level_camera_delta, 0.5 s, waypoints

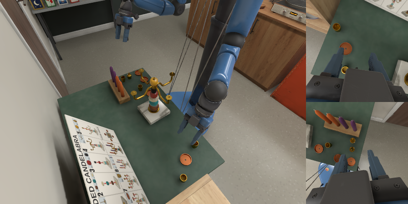R -187 500 907, -24 91 -34, -82 0 57, 49. L 145 611 322, -36 87 -33, -69 0 73, 60. Base. Camera 1519, 0 77 64, 100 0 0

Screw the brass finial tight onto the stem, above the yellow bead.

R518666467536475481497 L512610458501485498508 B500500500
